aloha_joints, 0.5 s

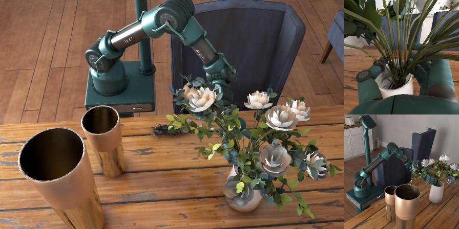R joints -60 43 102 61 -28 139, 603 485 271, 98 16 -9, 16 -99 -6, 48, tips 0 -43 144, 35 31 146, 12 26 146, -12 22 146, -35 23 146. Camera 1172 223 1197, -63 4 -78, 7 100 -1
[-1.049, 0.759, 1.773, 1.058, -0.487, 2.426, 0.38, 0.000, -0.043, 0.144, 0.035, 0.031, 0.146, 0.012, 0.026, 0.146, -0.012, 0.022, 0.146, -0.035, 0.023, 0.146]

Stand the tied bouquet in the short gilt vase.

[-1.022, 0.633, 1.679, 0.880, -0.382, 2.098, 0.27, 0.000, -0.009, 0.135, 0.035, 0.021, 0.144, 0.012, 0.012, 0.143, -0.012, 0.005, 0.141, -0.035, 0.001, 0.140]
